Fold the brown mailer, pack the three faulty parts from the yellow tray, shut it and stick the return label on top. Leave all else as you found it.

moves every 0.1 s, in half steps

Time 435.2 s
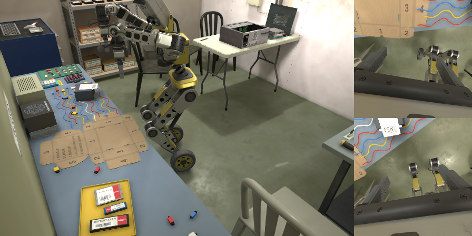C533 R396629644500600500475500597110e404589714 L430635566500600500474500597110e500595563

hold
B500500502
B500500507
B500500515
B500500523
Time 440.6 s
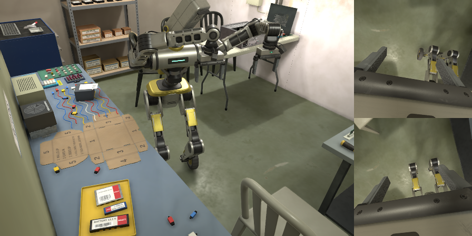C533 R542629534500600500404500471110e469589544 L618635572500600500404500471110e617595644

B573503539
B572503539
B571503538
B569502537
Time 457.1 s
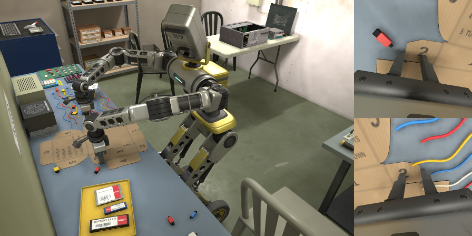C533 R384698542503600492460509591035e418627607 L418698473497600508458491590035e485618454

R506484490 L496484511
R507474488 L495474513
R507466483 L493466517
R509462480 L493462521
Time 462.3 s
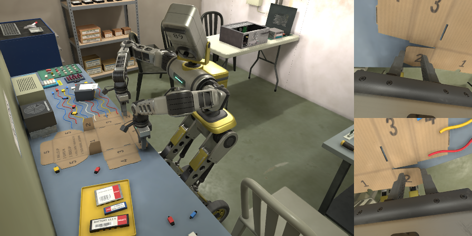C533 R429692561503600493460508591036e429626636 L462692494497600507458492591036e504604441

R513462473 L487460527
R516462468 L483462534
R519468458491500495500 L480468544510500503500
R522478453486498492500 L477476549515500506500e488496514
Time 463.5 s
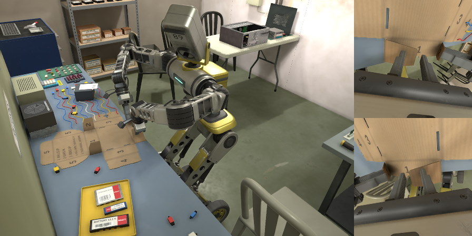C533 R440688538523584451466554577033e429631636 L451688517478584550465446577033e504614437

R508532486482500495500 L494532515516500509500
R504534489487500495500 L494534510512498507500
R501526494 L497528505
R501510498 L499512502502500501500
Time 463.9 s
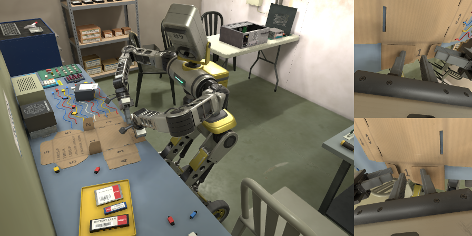C533 R440693536525579444468561572032e430635638 L450693519474579555467439572032e505620436

R502472497e498484499 L499472502
R496430495e500472504 L494430499
R471416491e497472498 L474416485
R444436489502500501503e492478486 L453438465498500499500e508488498
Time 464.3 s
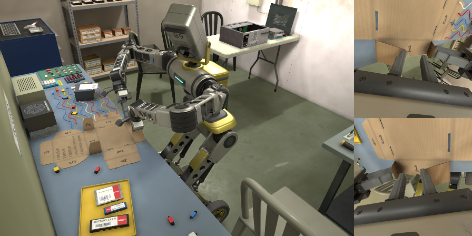C533 R436680535525579444468561573033e430631638 L447680517475580555467439573033e507616435

R417472504513500505500e487480479 L447474436488500493500e498494503
R405500530527500513500 L457500409473500487504
R409516559540500518500 L478514392460500482500
R416522581550500521504 L497522382451500477500
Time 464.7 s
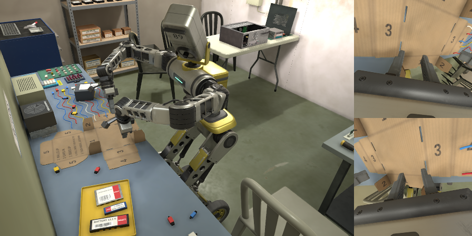C533 R418680543517592464463540584040e427627633 L440680497484592536462460583037e506613436

R421526591550500521500 L508526379450500479500e491468516
R428534592544500520500 L514532382455500482500e493476512
R441548589529500514500 L522548395470500488500
R457556577514500508500 L527556414485500494503
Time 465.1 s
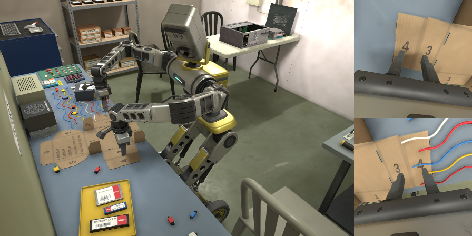C533 R403688562505599489460512591040e428625633 L443688473495599511459488590037e506610437

R477540549505500503500 L521540450
R492516518 L509516484
L501502498
hold
hold
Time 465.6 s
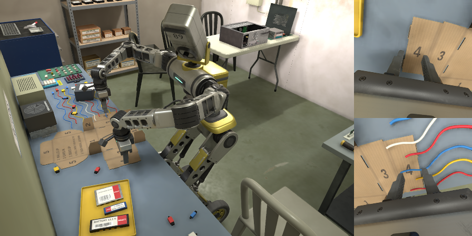C533 R401692566504599490459511591040e429627636 L445692469496599510459490591040e509612435

hold
R500520500 L498520499
R498538499 L498538499
R499536497e494504490 L499536502
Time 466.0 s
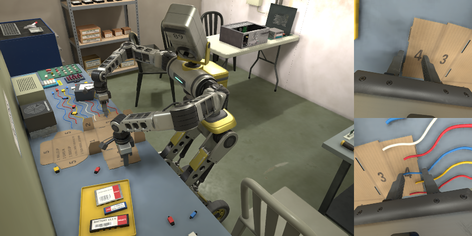C533 R401697566505599490460511591040e429629636 L445697469496599510459490591040e508614435

R501518494 L497520505
R504506489 L495508513
R507504483 L493504517
R506504485 L493504517
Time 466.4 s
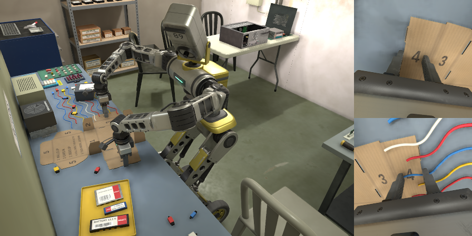C533 R402698564504600491460510591042e428628634 L444698470496600508459491591042e506615436

R506502490 L496502511
R505498491 L496498511503500502497
R505494491 L496494511
R506486490 L496486511
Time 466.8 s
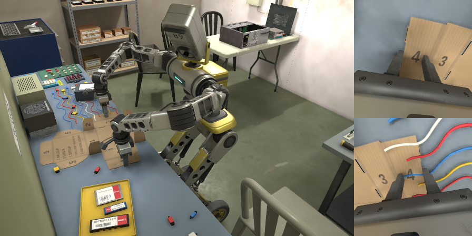C533 R402697564504600492460509591042e428628634 L444698471496600508458491590041e505615436

R505478487 L495478513
R506470485 L493470517
R509468480 L491466520
R512466475 L488464525
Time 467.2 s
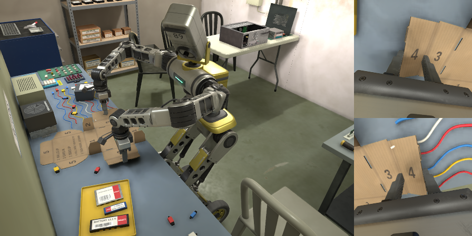C533 R402691563504600492460509591042e428627634 L443691472496600508458492590041e506613437

R515466469 L487466532e490480513
R516470463 L483470539
R519478458 L480478544
R522486453 L480486548
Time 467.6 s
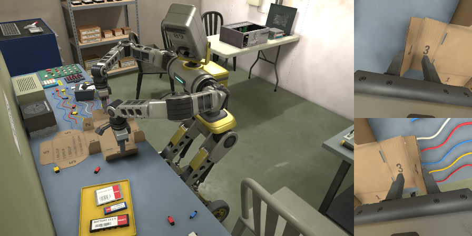C533 R405684557503600492460509591041e426624630 L441684478496600508458491590041e503608440

R523496451 L479496550
R523504451e486492467 L479504550
R522512453 L478514547
R520522456 L480522544
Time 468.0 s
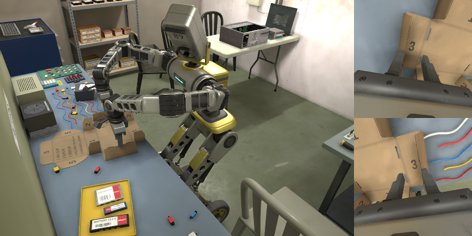C533 R410684547504600491459510591040e423622623 L436684488496600509459490590039e497608445

R517528461 L482528540
R515534469 L484534532
R512538475 L487538527
R509540480 L490538517e479514518
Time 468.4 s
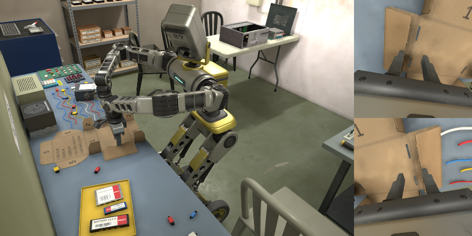C533 R413690540504599490459511591039e421624617 L433690495496599510459489590039e491611449

R505538487 L494536510
R503528495 L497528505
R501510498 L500512504
R499456502 L500458500
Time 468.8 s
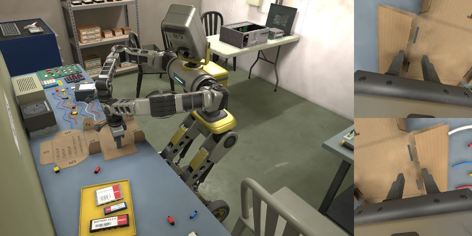C533 R413693539505599491459510591040e420626615 L433694496496599509459490590039e489613451

R492406502501500498500 L506406497499500502500
R464398494508500493500 L531398506489500515500
R436428483515498485500e491466438 L557428516480498528500
R426464472517498482500 L565466523474498534500
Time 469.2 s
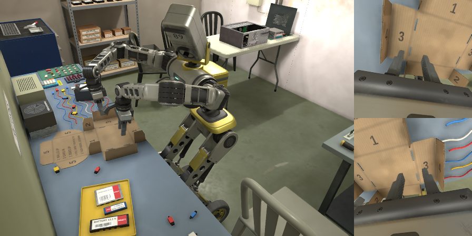C533 R404675537511599497460507591040e420619609 L440675498482598499459493591039e497600450

R428492473516498484500 L565490523473498535500e528428527
R428506473516498484500 L566504525476498535500e514438540
R435506477514500487500 L561504523481498530500
R445504479513500489500 L551504519484498525500
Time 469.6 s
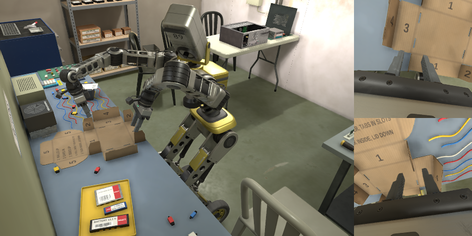C533 R390675531523597508460502591040e419621588 L454676503459590483459499591039e501586457

R459506486509500491500 L538502514487498520500
R479506493
R494504499 L503500502
hold
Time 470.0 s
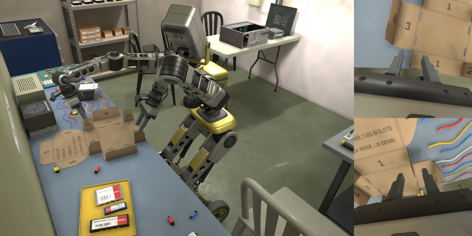C533 R386676530526596511459500591040e421623577 L457676504453586479459500591039e499584462

L500500500
R501514498500500500496 L499514502500500500496
R503542495 L499540506
R504558493500500500487 L498556508500500500489
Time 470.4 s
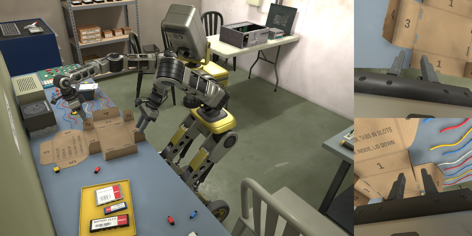C533 R387681529526596511459500591025e421625577 L457681505453586479459500591024e496586463

R503552495 L498550503
R502532497500500500494 L499532502500500500494
R501516498 L500514500
R500504500499500502482 L502504501500500500482
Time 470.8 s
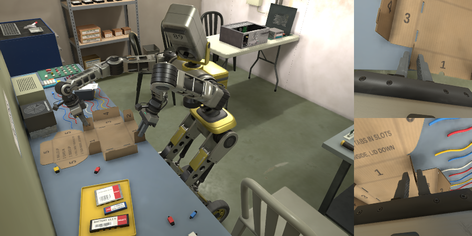C533 R387687528526596511459500591004e421628576 L457687505453586478458500591005e490591464

hold
hold
hold
R499498502499500506500 L496500495505500487500
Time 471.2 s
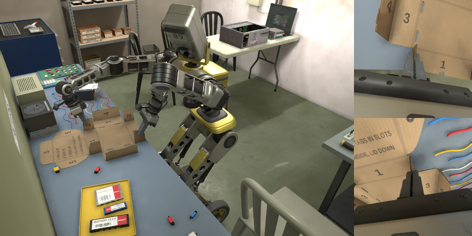C533 R387687529525596511459501591002e420628577 L457687506454586479459500591002e490591464

R504494505494500519500 L485496489514500462500
R509492505487500532500 L476494486523498442500e524522445
R514490508484500537500 L471496486529498432500e505564438
R517490510482500540500 L469500485533498429500e480588459
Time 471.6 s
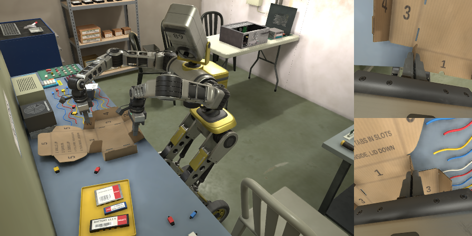C533 R389685530501600501460500591002e418623592 L451685503494600496459501591002e494597454

R519492511483500539500 L469506485532498431500
R517494510484500537500 L473512487528498438500
R517496507485498535500 L475516488524498440500
R517498507483498534500 L478518490523498446500
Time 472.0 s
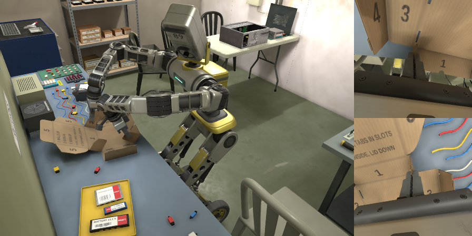C533 R393684532474596489460500592002e419620607 L445686500540590518459500591002e485615455

R517500507484498532500e508492539 L482520492519498453500e454564554
R517502507488500530500 L485522494516500459500e458560563
R517502507488500530500 L489522496514500462500
R517504507487498532500 L494518499509500475500
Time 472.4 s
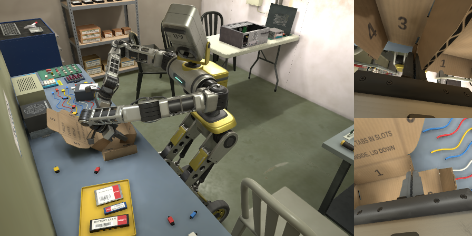C533 R396684533452585479460500592003e421619614 L442688499563572528459500591002e476629468

R517506507486498533500 L499512502502500492520
R515506502489498524500 L502512501
R513508498495496509500
hold
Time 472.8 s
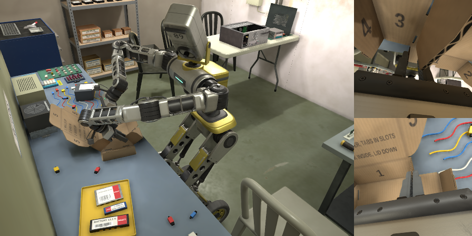C533 R399684535440576474461501592002e421621617 L442688499562573528459500591022e475630469

L501510498500498496500
L504512500495500509500
L509512500488500525500
L512506502482500536500
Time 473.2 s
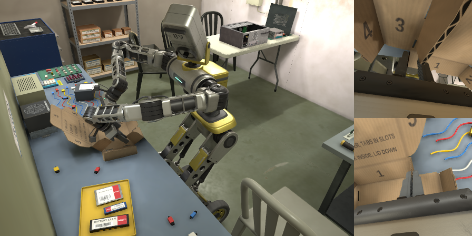C533 R399684534441576473460501592002e421621617 L443690499552582523459500591022e478625464

L510498503480500544500
L509498505476500555500
L509498505471500564500e549408470
L510494506467500571500
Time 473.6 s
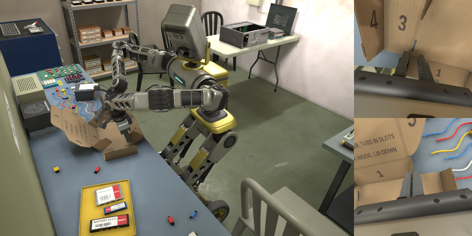C533 R399684534441576473460501592002e421621617 L445690500512599504458501591022e487609455

L510490506466500577500
L512488507467502575500
L515486506470502570500e508428559
L512486507474500563500e490462559
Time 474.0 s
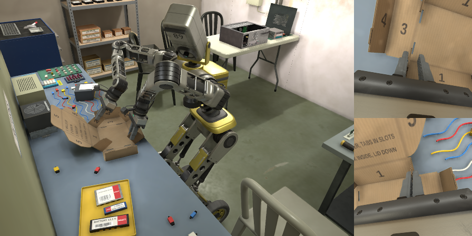C533 R399684534441576473460501591002e421621617 L448687501460589480459501591022e493589463

L509486505480500553500
L503488506486500538500
L501494503494500519500
hold
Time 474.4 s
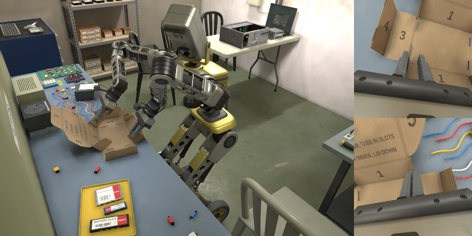C533 R399684534441576473460501591002e421621617 L449685502441576473459500591022e489589470

hold
hold
L504500497498502503500
L509500496496506507500
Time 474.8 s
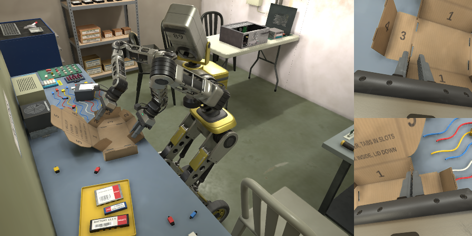C533 R399684534441576473460501591002e421621617 L450685501439575473460500592022e489589470

hold
L503500499499502502478
hold
hold
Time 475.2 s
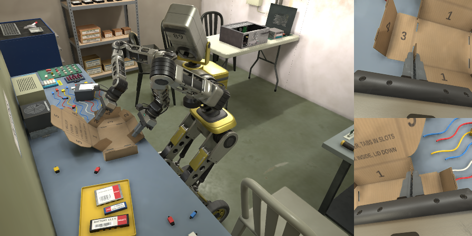C533 R399684534441576473460501591002e421621617 L450685501437573474462500592002e489589470

hold
R499508502503500499520 L497502498500500496500
L490506494508500477500
R499508502505500496500 L483510490516498459500
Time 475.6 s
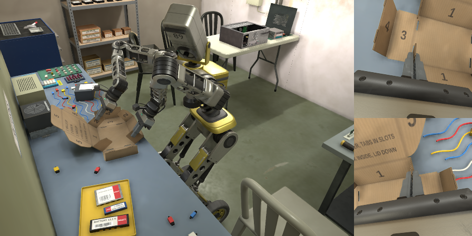C533 R399684534441576473460501591002e421621617 L449685501446581477462501593002e491588468

R495516502515500474500e497500489 L477516487521498445500
R491522500524500449500e494494474 L475518488523498442500e507526458
R489516496527502435500e490492456 L475524488525498439500e486572444
R491512492531502428500 L476530489527500431500e466600454
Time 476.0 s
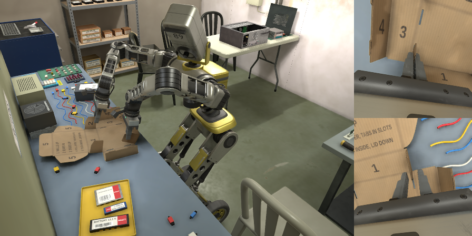C533 R397687534473596488461500592022e420620612 L444688498486599493461501592002e494593458

R492510493531502428500 L480534491528500433500
R496506495526502432500 L485532494523500446500
R497504498524502438500 L490528497517500457500
R495502497520502447500 L494524499510500474500
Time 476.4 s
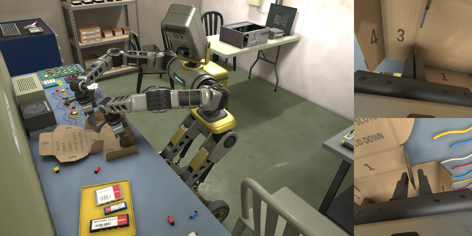C533 R396688533521597508462500592022e418624594 L441692497525596510462500592002e485611457

R495502497517502457500 L500518500
R497500498512500475500 L502514501500500500500
R497500501505500491500
L502514501
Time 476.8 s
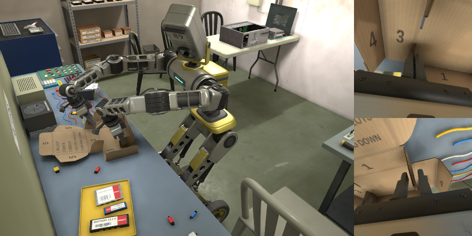C533 R396688532536592515462500593022e419629581 L440693497527596511462500592002e484614458

hold
R498502499
hold
hold
R498502499
hold
R498502499
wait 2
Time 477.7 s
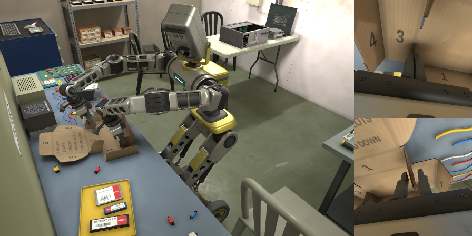C533 R395689532536592514462500593022e419629581 L440693497527596511462500592002e484614458

R494502494503498495500
R491502491503498490500
R496502491502498492500
R497502496501498498478
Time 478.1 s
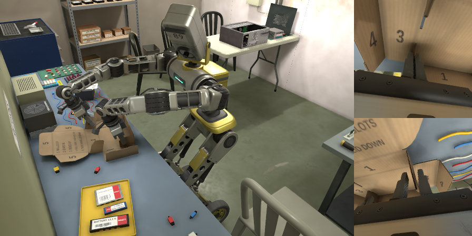C533 R395689531540590516461500592020e421631575 L440693497527596511462500592002e484614458

hold
hold
hold
R499500502499500502500
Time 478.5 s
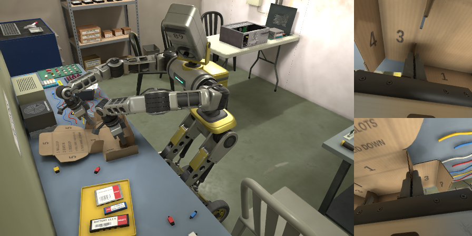C533 R394689531539590517461500592002e421631574 L440693497527596511462500592002e484614458

R501500503495500513500
R505500503490500526500
R509502505486502533500
R512504507484502541500
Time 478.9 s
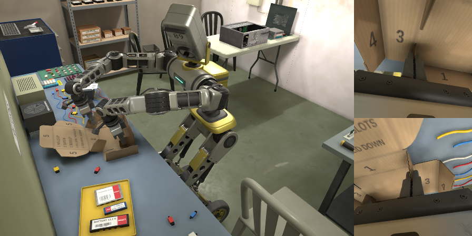C533 R396688532521597509461500592002e418626587 L440693497527596511462500592002e484614458

R514504508481500547500
R515508511478500552500
R515512511477500558500
R516514512476502564500
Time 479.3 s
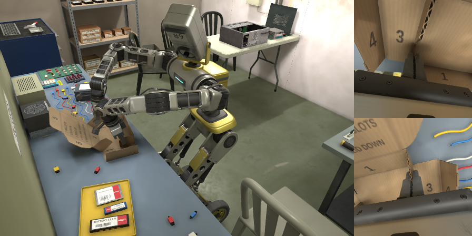C533 R400689533480598492461500592002e419621606 L440693497527596512462500592002e484614458

R516518512475502566500e509492549
R516522512475500561500e506504531
R513524510477500558500e499524513
R509524508480500553500
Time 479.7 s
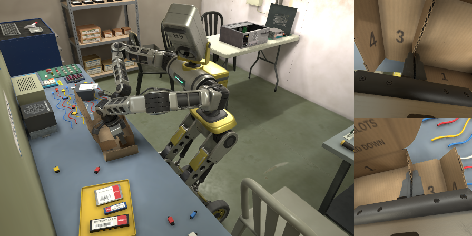C533 R404692535439574474461500592002e420622614 L440693497527596511462500592002e484614458

R507524504486500538500
R502524501493500517500
R500524500
hold
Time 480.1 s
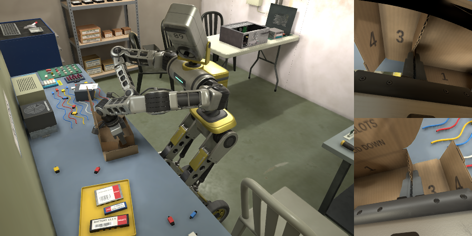C533 R405693535429563469461500592002e419628613 L440693497527596511461500592002e484614458

hold
L498502499500500500500
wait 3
L498502499500500500518
hold
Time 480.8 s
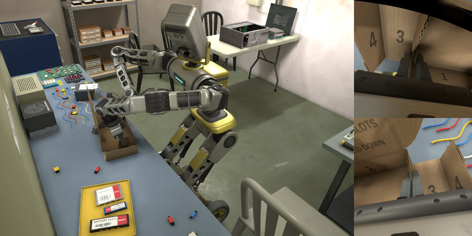C533 R405693535429563469461500592002e419628613 L440693497526596511461500592020e484614458

hold
hold
L500498500500500500508
L508466502
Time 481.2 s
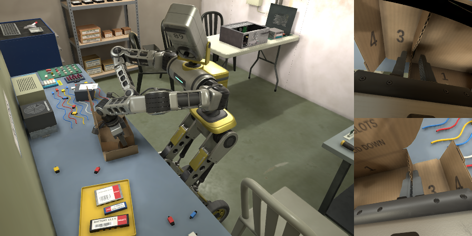C533 R405693535429563469461500592002e419628613 L441692497526596511461500592028e484614458

L516426504499500502530
L506418490503500511500
L489438471510498524534e550460459
L474464453514496533500
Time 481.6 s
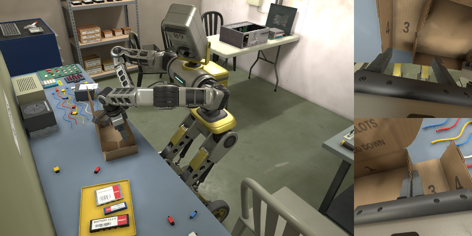C533 R405693535429563469461500592002e419628613 L441677494514598515461491592090e491605452

L468480447513496537523
L473510446511496534500
L482540446510496526500
L491540463507498516500
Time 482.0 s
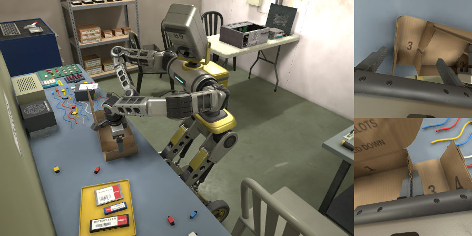C533 R405693535429563470461500592002e419628613 L436680482491597524462475589110e503607441

L495520484
hold
hold
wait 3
L496502500
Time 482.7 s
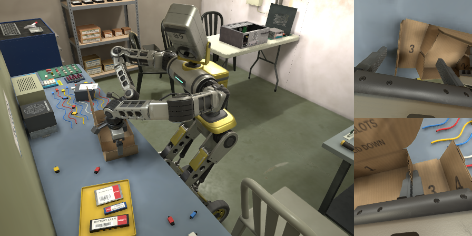C533 R405693535429563470461500592002e419628612 L436681482490597524462474589110e504609439

hold
hold
hold
R497522501499500493500 L493526508502498501500
